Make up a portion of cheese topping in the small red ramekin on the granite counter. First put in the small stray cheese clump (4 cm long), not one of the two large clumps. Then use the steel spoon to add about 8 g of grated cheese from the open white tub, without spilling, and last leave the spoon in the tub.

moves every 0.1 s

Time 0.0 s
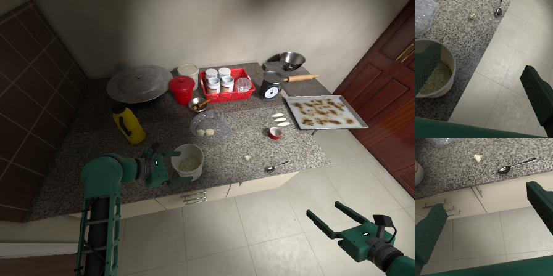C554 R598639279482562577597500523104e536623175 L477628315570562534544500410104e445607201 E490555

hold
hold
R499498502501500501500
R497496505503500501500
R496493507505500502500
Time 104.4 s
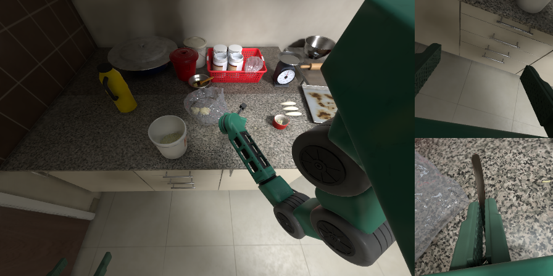C556 R541662394530564571592500461006e568626266 L418629242491562578599500511104e514606173 E420556

R487530454500498500500
R487529456500498500500
R489527460500497500500
R491525467
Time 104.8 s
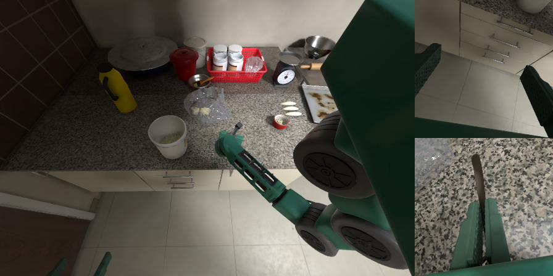C556 R536672377527564572593500464006e581622258 L418629242491562578599500511104e514606173 E420556

R494523480
R497521491
R498519498
R499516499499499500517
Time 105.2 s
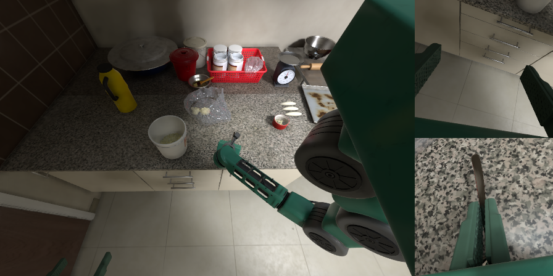C556 R534683369527564572594500465006e584623259 L418629242491562578599500511104e514606173 E420556

R500510499
R500503500
hold
hold
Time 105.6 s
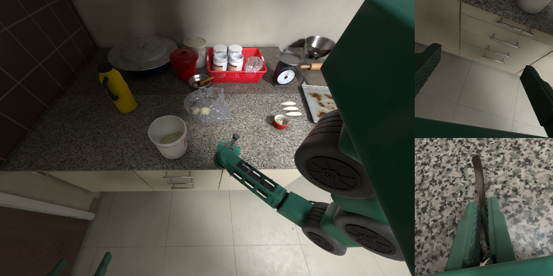C556 R534685369526564572594499466015e584623259 L418629242491562578599500511104e514606173 E420556

hold
hold
hold
hold
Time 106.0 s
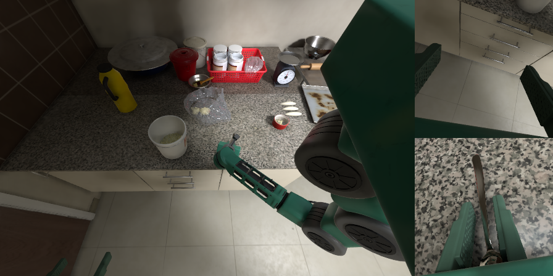C556 R534685369526564572594500466023e584623259 L418629242491562578599500511104e514606173 E420556

R501496501494501503500
R501492501488501505500
R500491502485500506500
R500494502484500506500
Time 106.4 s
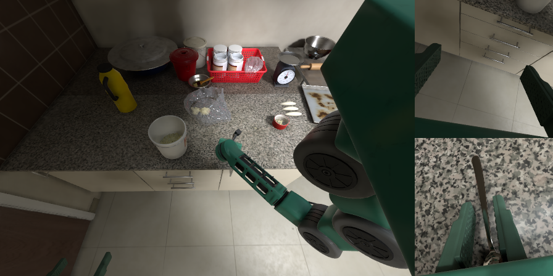C556 R534683369523573564594500466023e580623258 L418629242491562578599500511104e514606173 E420556

R501497501484500506500
R500499501484500506500
R500500501484500506500
R500499501484500506500
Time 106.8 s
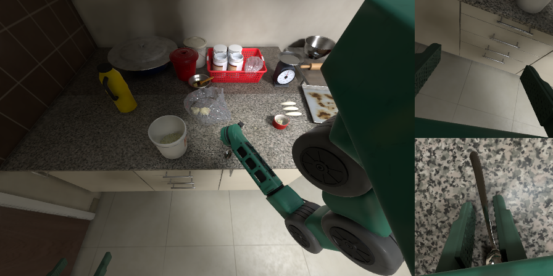C556 R535682370515589542594501466023e571624261 L418629242491562578599500511104e514606173 E420556

R500499500484500506500
R500499500483500505500
R500499501483500505500
R500499501484500506500
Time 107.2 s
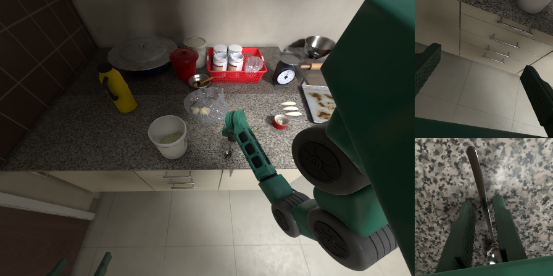C556 R535682370508597522594500466023e564625270 L418629242491562578599500511104e514606173 E420556

R501499500484500506500
R501499500484500506500
R500498501484500505500
R500499501484500505500
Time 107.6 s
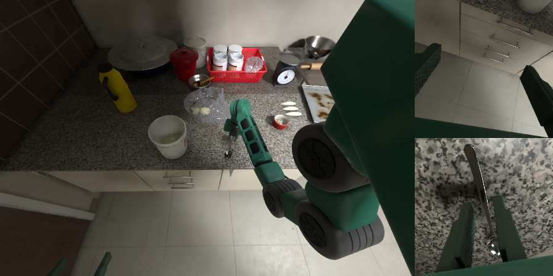C556 R535681370498600496594500466023e559624281 L418629242491562578599500511104e514606173 E420556

R500499501484501506500
R501498500484501506500
R501497501485500505500
R500498501488500504500
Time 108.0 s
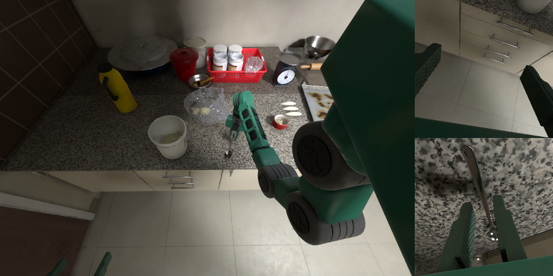C556 R535681371490596474594500465023e556621294 L418629242491562578599500511104e514606173 E420556

R500499500493500502500
R500500499498500501500
hold
hold
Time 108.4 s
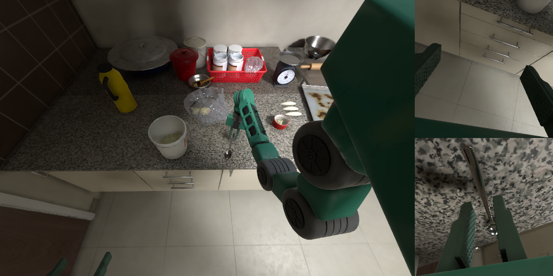C556 R535680371488594468594500465023e556620297 L418629242491562578599500511104e514606173 E420556

hold
hold
hold
hold
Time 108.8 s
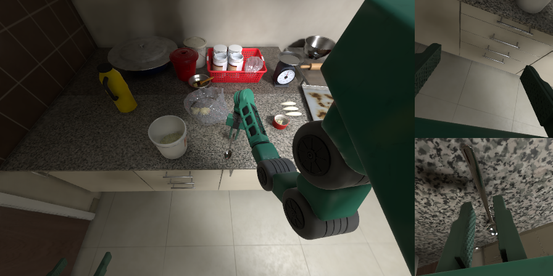C556 R535680371488594468594500465023e556620297 L418629242491562578599500511104e514606173 E420556

hold
hold
hold
hold
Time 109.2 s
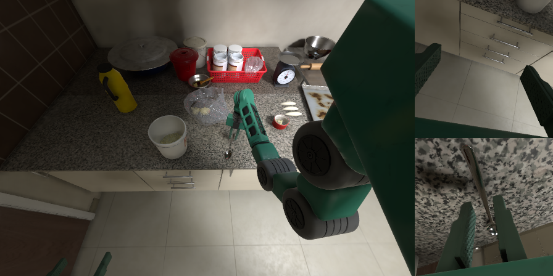C556 R535680371488594468594500465023e556620297 L418629242491562578599500511104e514606173 E420556

hold
hold
hold
hold
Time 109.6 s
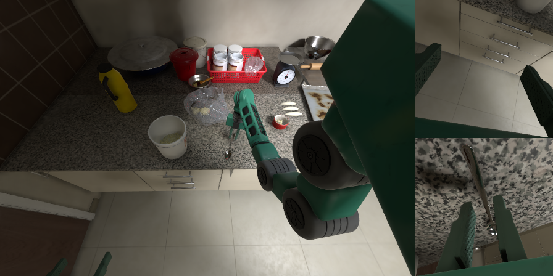C556 R535680371488594468594500465023e556620297 L418629242491562578599500511104e514606173 E420556

hold
hold
hold
hold
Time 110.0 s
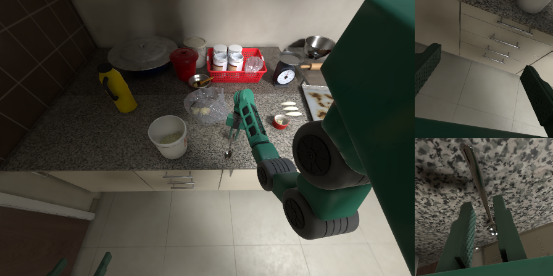C556 R535680371488594468594500465023e556620297 L418629242491562578599500511104e514606173 E420556

hold
hold
hold
hold
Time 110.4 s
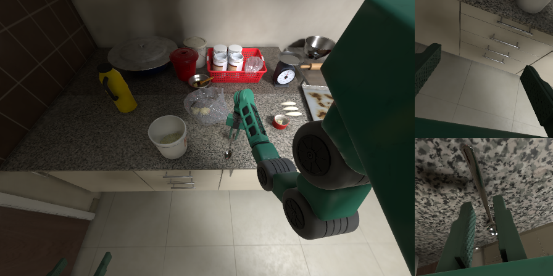C556 R535680371488594468594500465023e556620297 L418629242491562578599500511104e514606173 E420556

hold
hold
hold
hold
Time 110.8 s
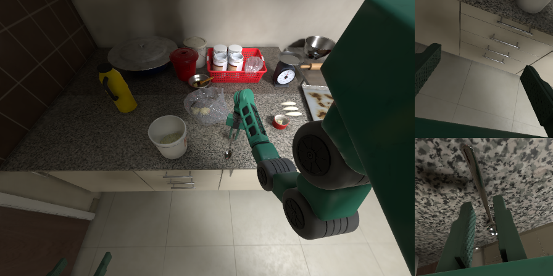C556 R535680371488594468594500465023e556620297 L418629242491562578599500511104e514606173 E420556

hold
hold
hold
hold
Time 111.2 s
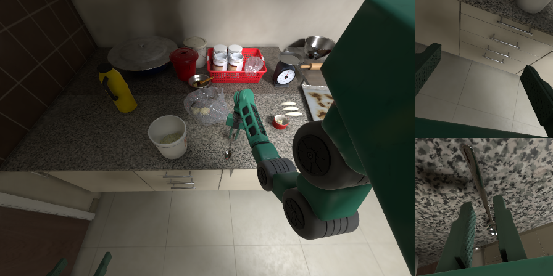C556 R535680371488594468594500465023e556620297 L418629242491562578599500511104e514606173 E420556

hold
hold
R500508497
R499516495500499499500
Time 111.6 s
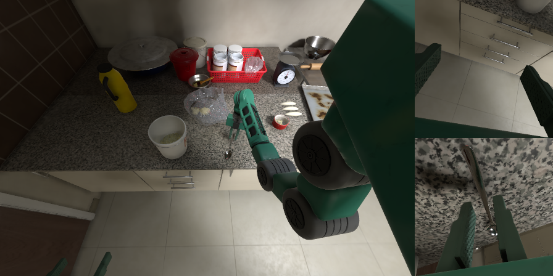C556 R535681371488594468594500465023e556621297 L418629242491562578599500511104e514606173 E420556

R498519493
R497515495500500500477
R499510497500500500500
R500505499
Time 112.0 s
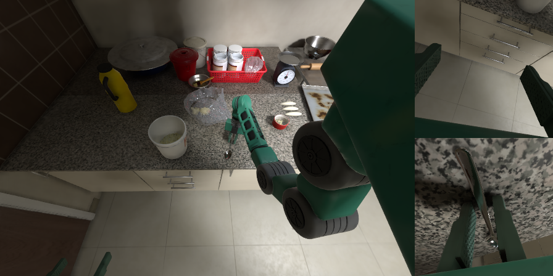C556 R534687368489594468594500466022e556623295 L418629242491562578599500511104e514606173 E420556

hold
R501504498
hold
hold
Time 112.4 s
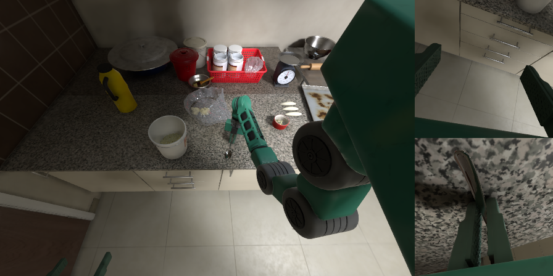C556 R534688368489594468594500466009e556623295 L418629242491562578599500511104e514606173 E420556

hold
hold
hold
hold
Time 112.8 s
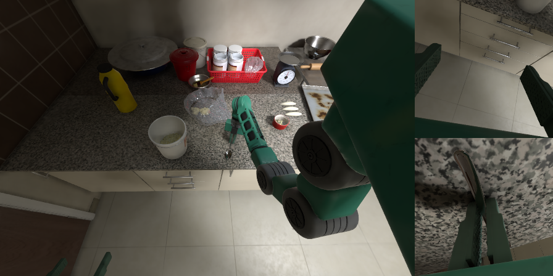C556 R534688368489594468594500466008e556623295 L418629242491562578599500511104e514606173 E420556

hold
hold
hold
hold
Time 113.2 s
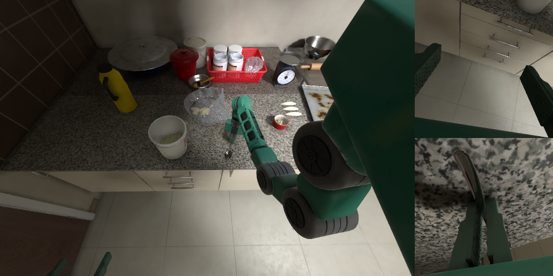C556 R534688368489594468594500466008e556623295 L418629242491562578599500511104e514606173 E420556

hold
hold
hold
hold
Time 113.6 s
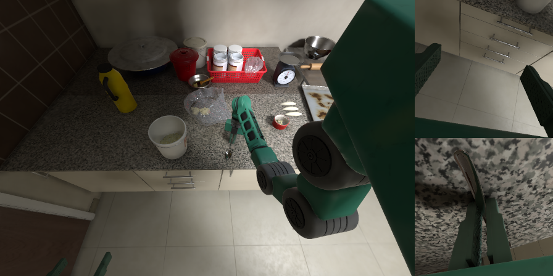C556 R534688368489594468594500466008e556623295 L418629242491562578599500511104e514606173 E420556

hold
hold
hold
hold
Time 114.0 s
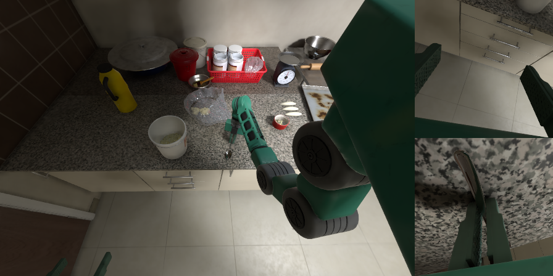C556 R534688368489594468594500466008e556623295 L418629242491562578599500511104e514606173 E420556

hold
hold
hold
hold
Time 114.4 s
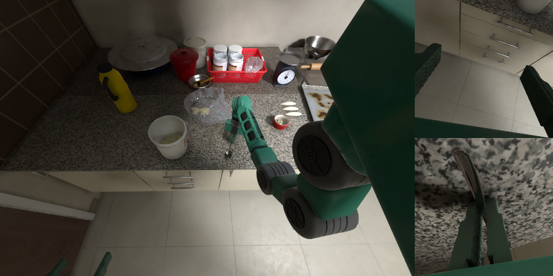C556 R534688368489594468594500466008e556623295 L418629242491562578599500511104e514606173 E420556

hold
hold
hold
hold
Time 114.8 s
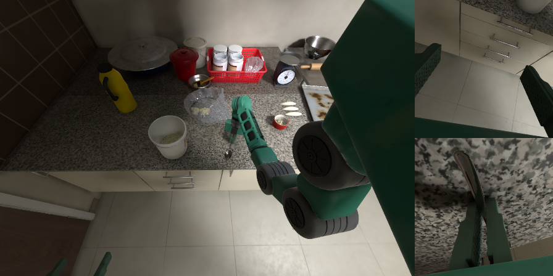C556 R534688368489594468594500466008e556623295 L418629242491562578599500511104e514606173 E420556

hold
hold
hold
hold
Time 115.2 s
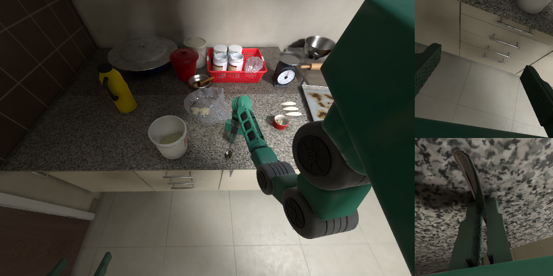C556 R534688368489594468594500466008e556623295 L418629242491562578599500511104e514606173 E420556

hold
hold
hold
hold
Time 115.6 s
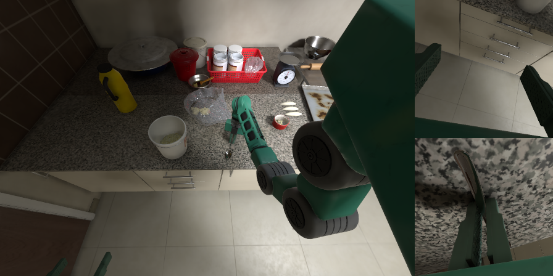C556 R534688368489594468594500466008e556623295 L418629242491562578599500511104e514606173 E420556

hold
R498490499502500499500
R494477499505500498500
R489464502507500498500
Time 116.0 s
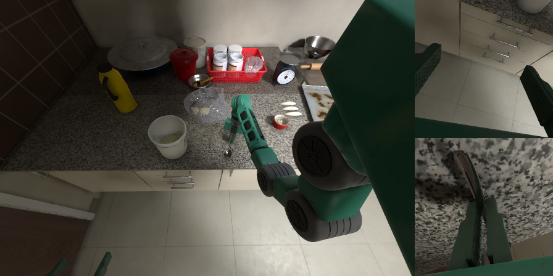C556 R533683368490595472594500466008e556623293 L418629242491562578599500511104e514606173 E420556

R486460503508499497500
R483458503508497497500
R479459502508495498500
R472460502509492498500
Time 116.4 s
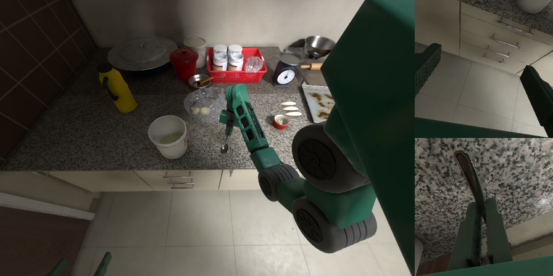C556 R526666369495599484595500470008e556619290 L418629242491562578599500511104e514606173 E420556

R466461502510488498500
R462462501509486498500
R461463502509485499500
R460466502509485500500
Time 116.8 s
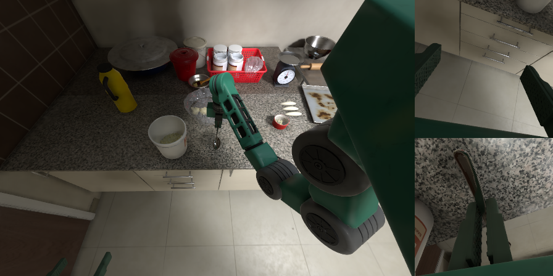C556 R510650370499600498599500489008e554615292 L418629242491562578599500511104e514606173 E420556

R460470502509485500500
R459472501510485500500
R458474502510485501500
R458477502510485502500
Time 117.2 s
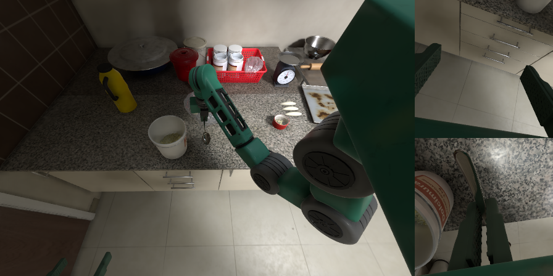C556 R493638371499599512599500511008e549612296 L418629242491562578599500511104e514606173 E420556

R459479502509485502500
R459480501509485503500
R458482501509485504500
R457483501509485504500
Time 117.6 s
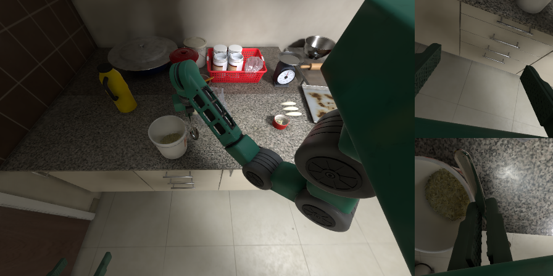C556 R475629371491597524594501533008e542612299 L418629242491562578599500511104e514606173 E420556

R457484501509485504500
R457485501509485505500
R457487500509485506500
R457487500509485506500
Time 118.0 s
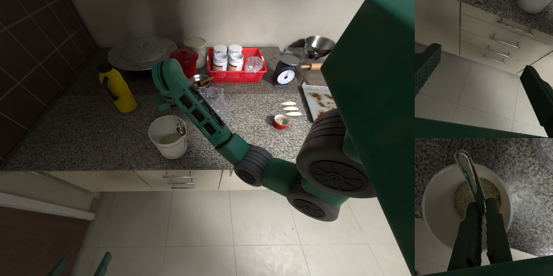C556 R456623371479592533585500553008e535612301 L418629242491562578599500511104e514606173 E420556

R460488500508486505500
R468490500506489504500
R477493500504492504500
R489497500502496502500
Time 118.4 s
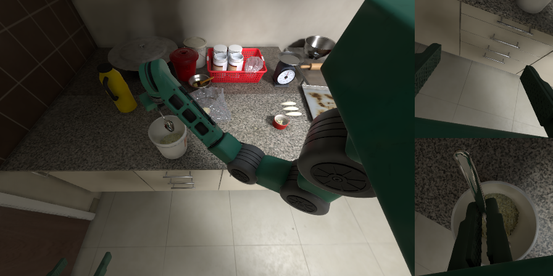C556 R442619371468587537575500566008e531612303 L418629242491562578599500511104e514606173 E420556

hold
hold
hold
hold
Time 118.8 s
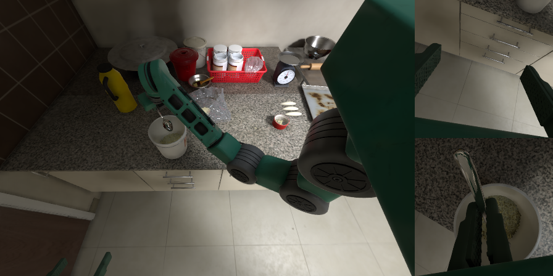C556 R441618371467587537574499567008e530612303 L418629242491562578599500511104e514606173 E420556

hold
hold
hold
R500511500501500501500
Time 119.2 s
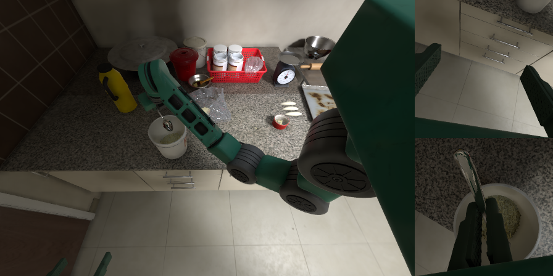C556 R442618371467587537574500567008e530612303 L418629242491562578599500511104e514606173 E420556

R499522501502500502500
R499533501503500503500
R498537502504500504500
R499540502504499504500
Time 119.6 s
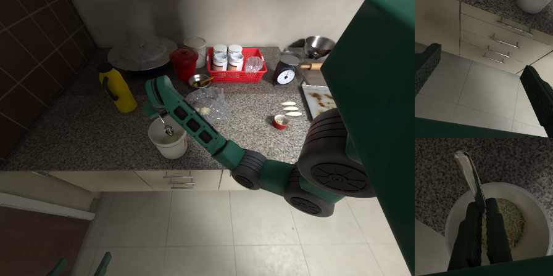C556 R441631372464584540574500567008e535618299 L418629242491562578599500511104e514606173 E420556

R499540501504499504500
R499539501503500504500
R499536501503500503500
R501531500
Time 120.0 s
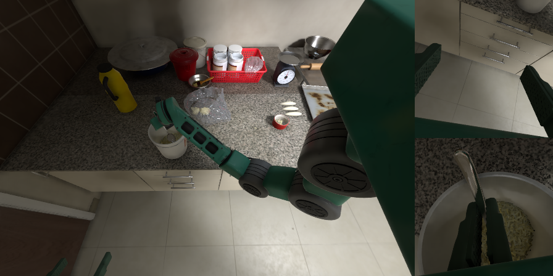C556 R441646372460580544574500568008e542624295 L418629242491562578599500511104e514606173 E420556

R503525497500500500500
R504520496498500499500
R504519495498500498500
R505517495498500498500
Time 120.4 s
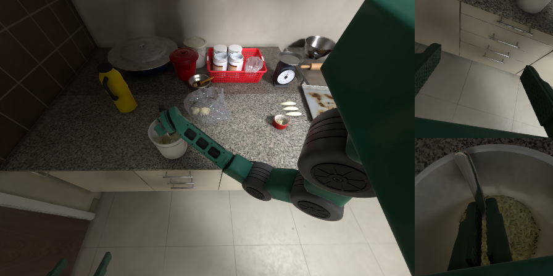C556 R442657371460581543574500568008e544626293 L418629242491562578599500511104e514606173 E420556

R504514495498500498518
R503509498
R501504499499500499500
hold
